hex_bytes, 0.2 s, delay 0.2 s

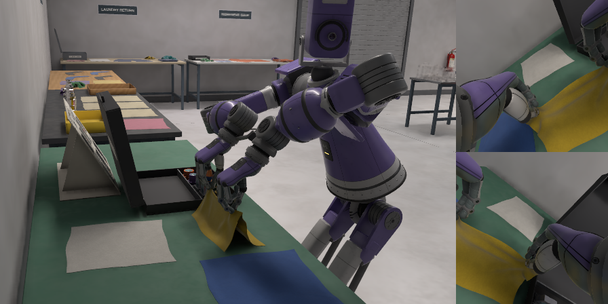R -42 452 1247, 0 100 0, -94 0 -35, 0, tips 17 38 123, 23 50 124, 8 47 125, -10 43 56. L 21 453 1083, 0 100 0, 94 0 35, 0, tips 17 -37 123, 23 -52 124, 8 -46 125, -10 -43 56. Base. Camera 556, 1 27 96, 100 -3 0

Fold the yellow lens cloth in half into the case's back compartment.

7F2806736800800800FEA80080080080080080080080080080080080080B80573A800800800FFF800800800800800800800800800800800800800800800
